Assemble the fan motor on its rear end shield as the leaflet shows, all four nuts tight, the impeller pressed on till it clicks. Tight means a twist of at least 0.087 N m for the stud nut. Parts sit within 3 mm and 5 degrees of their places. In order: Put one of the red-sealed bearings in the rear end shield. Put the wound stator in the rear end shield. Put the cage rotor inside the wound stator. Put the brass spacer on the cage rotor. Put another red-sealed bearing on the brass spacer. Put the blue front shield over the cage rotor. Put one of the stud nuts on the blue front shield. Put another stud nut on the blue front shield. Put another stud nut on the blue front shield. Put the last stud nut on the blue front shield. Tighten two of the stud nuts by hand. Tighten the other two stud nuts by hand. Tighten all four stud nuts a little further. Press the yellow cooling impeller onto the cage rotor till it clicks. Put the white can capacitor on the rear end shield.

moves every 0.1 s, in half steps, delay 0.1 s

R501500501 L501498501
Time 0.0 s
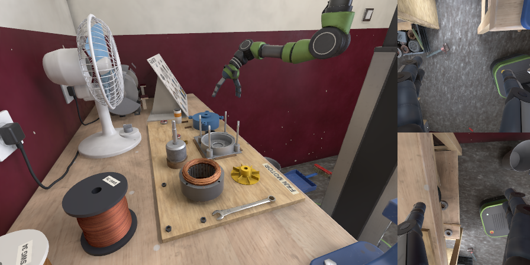C526 R534564495484599507592512537126t500425646i512574647m488574647e615505432 L603565240490599488485511598126t500575645i512426647m488426647e654494303

R501484501 L501484501497500506500
R501462501 L503462503491500514500
R501430501 L506436503484500524500
R501400501 L506412503478500532500
R502384493 L507400504476500536500
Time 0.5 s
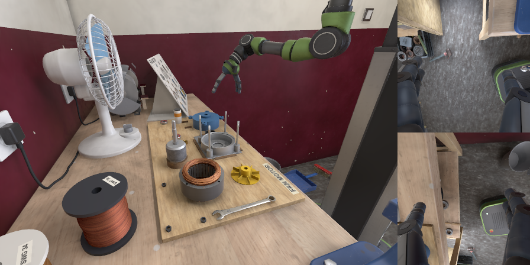C526 R534557495485599507592512537126t500425646i512574647m488574647e615505432 L603557240481597482484515598126t500575645i512426647m488426647e657497307

R499378479500498500500 L506396506475500538500
R496402449500492500500 L498400518479496536500
R488436412501486501500 L486408541488490531500
R485466385501482501500 L474416566499484523500
R484480372504482502500 L466424590509478519500
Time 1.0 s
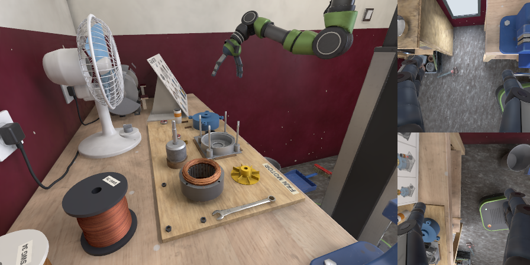C526 R533536484484598507590512541126t500425646i512574647m488574647e616505430 L601536244459585467475524594126t500575645i512426647m488426647e665502320

R491482368503480503500 L462430605515476516500
R499480368504478504500 L463434612518474516500
R509476370503476506500 L460438612519470517500
R513474372501476507500 L460440609521468519500
R518472370501474507500 L462446599522468520500
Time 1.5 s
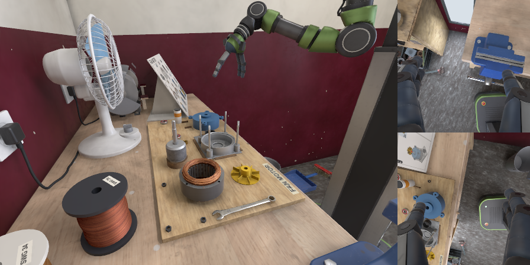C526 R531532456480598508582512555126t500425646i512574647m488574647e629503424 L593521266456584468455510588126t500575645i512426647m488426647e670505333

R522470372501472507500 L465452588521468519500
R526468373501468510500 L470460570517472517500
R529468379501466510500 L477470552514478515500
R524474409500474508500 L488480534510488510500
R514486448 L495490518506494506500
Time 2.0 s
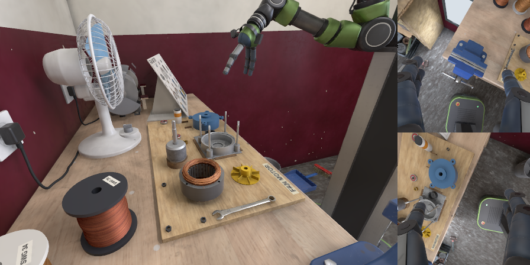C526 R536525429473596506568515572126t500425646i512574647m488574647e644500428 L585513282453582469437493577126t500575645i512426647m488426647e676505342

R506494480499494501500 L498496507
hold
hold
hold
hold
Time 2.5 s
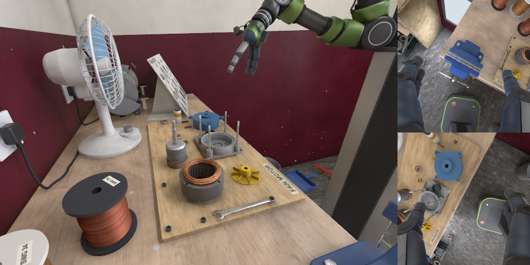C526 R537524424472596504564515575126t500425646i512574647m488574647e646499431 L585512283452582470436490576126t500575645i512426647m488426647e677505343

hold
R503500503 L504498502
R504500504
hold
L503498503
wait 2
R500498497501498501500
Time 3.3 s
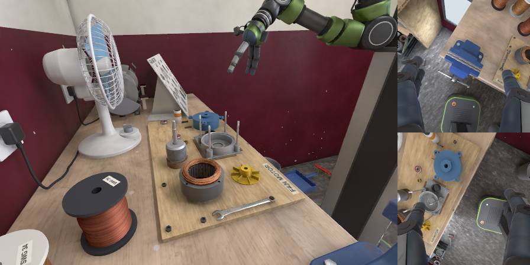C526 R537524425472596504564516575126t500425646i512574647m488574647e646499431 L585512284452582470436490576126t500575645i512426647m488426647e677505343

R499496479501492504500
R494492456501484507500
R491488429503474509500
R485484409503466511500
R486484395504462513500
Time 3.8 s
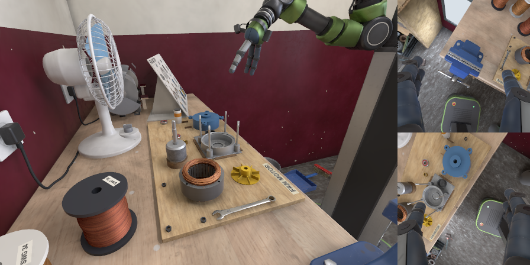C526 R536523416468595503555517582126t500425646i512574647m488574647e646500434 L585512284452582470436490576126t500575645i512426647m488426647e677505343

R486484389502460514500
R490484388502458514500
R496482388502458514500
R502482388502458514500
R509482390502458514500
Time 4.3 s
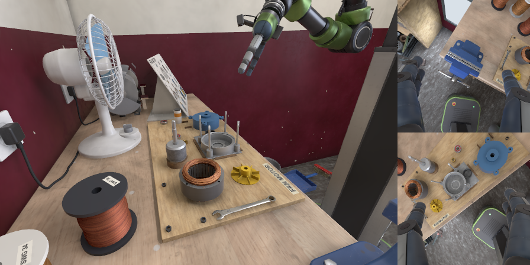C526 R533519392459591495527518595126t500425646i512574647m488574647e637502441 L585512284452582469436490576126t500575645i512426647m488426647e677505343

R517482393504458513500
R523482396504458513500
R530484398504458513500
R537484399502456514500
R542482399502458514500
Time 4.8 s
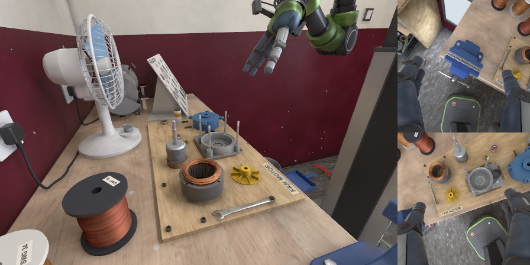C526 R537516368453587484495515599126t500425646i512574647m488574647e627504442 L585512283452582469436490576126t500575645i512426647m488426647e677505343

R545484402502458514500
R542484411503462511500
R537486423501466510500
R530488441501474507500
R522492457501482504500
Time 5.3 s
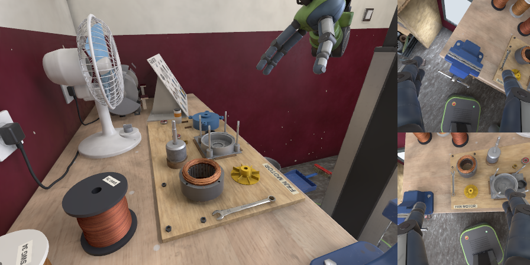C526 R545513348451583473466511593126t500425646i512574647m488574647e619505439 L585512283452582469436490576126t500575645i512426647m488426647e677505343

R515494475500490503500
hold
hold
hold
hold
hold
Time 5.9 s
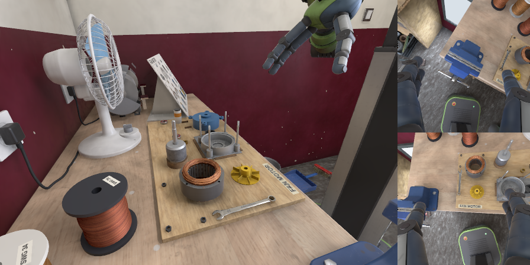C526 R547512344451582470460510591126t500425646i512574647m488574647e617505437 L585512284452582470436490576126t500575645i512426647m488426647e677505343

B502493495
B504481486
B507468477
B510458470
B512449464
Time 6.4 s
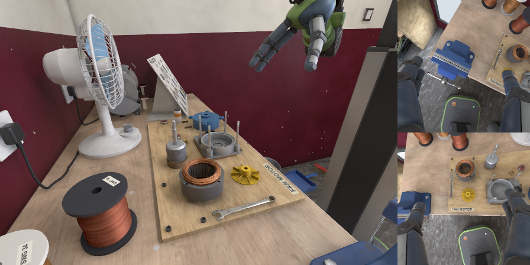C526 R539512355449582473465509593126t500425646i512574647m488574647e613505444 L573512293450582472440490579126t500575645i512426647m488426647e670505348

B512444460
B512442458
B512443459
B511448462
B509456468
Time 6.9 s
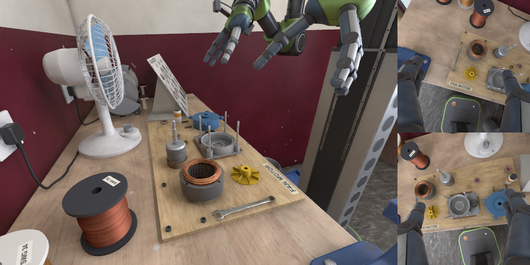C526 R510512399446582480479510597126t500425646i512574647m488574647e599505473 L535512332447582480452491587126t500575645i512426647m488426647e640505369

B507466475
B505477483
L506500492501500501500 B502490492
hold
hold
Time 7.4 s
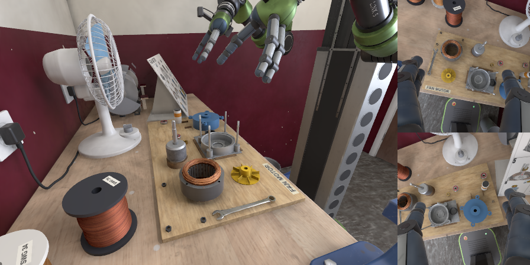C526 R501512420445582484486510598126t500425646i512574647m488574647e594505489 L521511351445582483458491590126t500575645i512426647m488426647e626505383

hold
hold
hold
L498498507
hold
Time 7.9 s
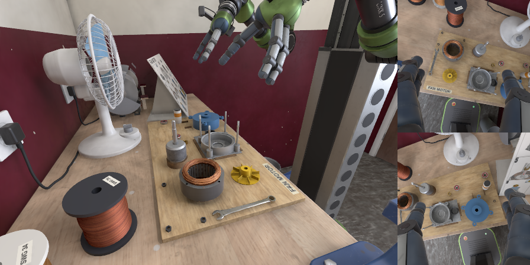C526 R501512418445582484486510599126t500425646i512574647m488574647e594505489 L522512350445582484458490590126t500575645i512426647m488426647e627505382

hold
hold
hold
hold
hold
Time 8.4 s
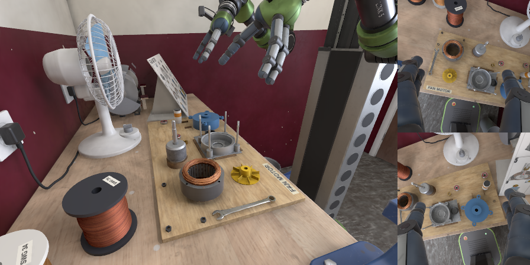C526 R502512418445582484486510599126t500425646i512574647m488574647e594505489 L522512350445582484458490590126t500575645i512426647m488426647e627505383

R500502503 L500502503
R501514501e500516500 L501514501e500516500
R503532500e500534500 L503532500e500534500
R503550500e501548501 L503550500e501548501
R503560500e503552503 L503560500e504552502
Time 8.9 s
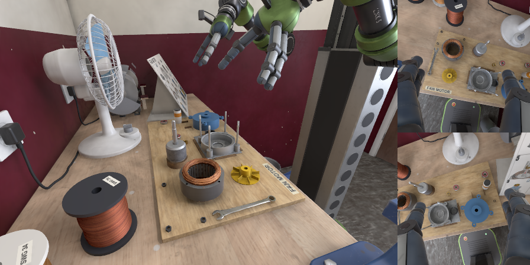C526 R502515418445582484486510599126t500425646i512574647m488574647e594507489 L522515350445582484458490590126t500575645i512426647m488426647e627507383

R501560501e503552503 L501560501e504552502
R503556503e501552501 L503554503e501552501
R503546503e499552499 L503544503e499552499
R501530501e493546496 L501530501e493546496
hold
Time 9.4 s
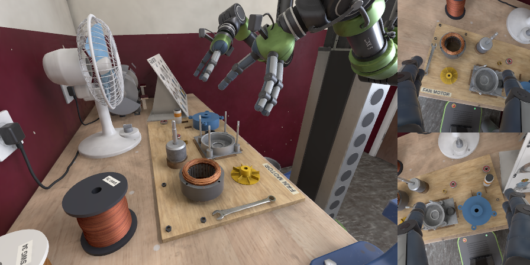C526 R502528418445582484486510599126t500425646i512574647m488574647e595518490 L522527350445582484458490590126t500575645i512426647m488426647e627519383

hold
hold
hold
R504502502 L504502502
R504510502e500510500 L504510502e500510500
R501526501e500528500 L501526501e500528500
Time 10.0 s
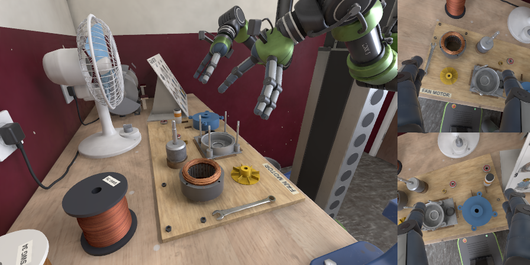C526 R501529418445582484486510599126t500425646i512574647m488574647e594522489 L522528350445582484458490590126t500575645i512426647m488426647e627522383

R501542501e500544500 L501542501e500544500
R501552501e500552500 L501552501e500552500
R501550501e499554499 L501550501e499554499
R501538501e499542499 L501538501e499542499
hold
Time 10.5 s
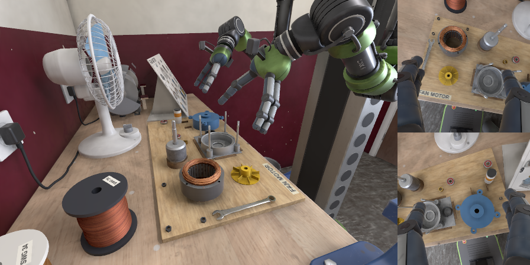C526 R502537418445582484486510599126t500425646i512574647m488574647e594530489 L522537350445582484458490590126t500575645i512426647m488426647e627530383

R503506500
L503500500
hold
hold
R495494521500504500500 L500478503501498499500
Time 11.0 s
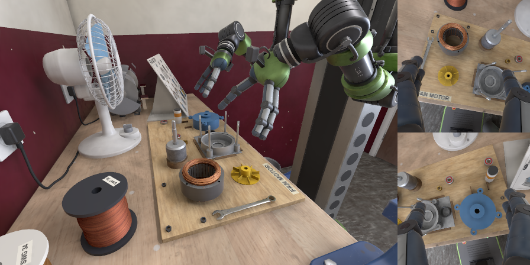C526 R502540418445582484486510599126t500425646i512574647m488574647e594533489 L522540350445582484458490590126t500575645i512426647m488426647e627533383

R490490545500510500500 L494456511503496494500t500496500i500504500m500504500
R482482575500516500500 L475446535506494489500t500488500i500512500m500512500
R478478596500522500500 L453456564507490485500t500488500i500512500m500512500
R472474610500526500500 L437482587508488482500t500489500i500511500m500511500
R470472617500526500500 L428510598509488480500t500489500i500511500m500511500
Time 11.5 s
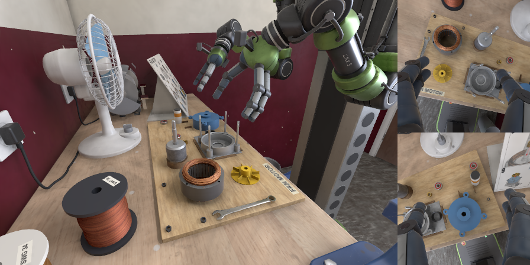C526 R498537431444582489496510599126t500425646i512574647m488574647e596533490 L517532357452586484453490588109t500564646i512438647m488438647e619533379

R470470619500526500500 L426528603510490482500t500489500i500511500m500511500
R473470620501528501500 L425536604509490483500t500489500i500511500m500511500
R473472617501528501500 L426538603510490485500t500489500i500511500m500511500
R473474611501526501500 L426538603510490485500t500489500i500511500m500511500
R476476600503524500500 L425538601510490485500t500489500i500511500m500511500
